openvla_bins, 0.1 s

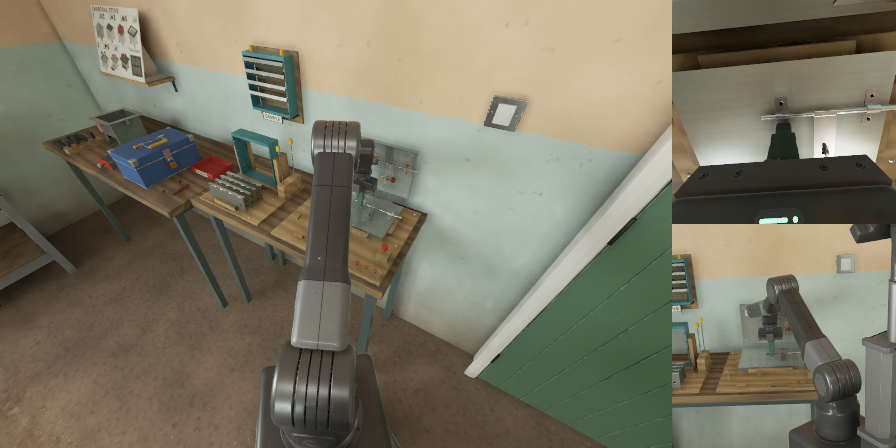R 94 -82 1063, 0 73 68, 85 35 -39, 0. Base. Camera 698, 0 -74 -68

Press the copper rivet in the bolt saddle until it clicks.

128 131 131 128 128 128 0 128 128 128
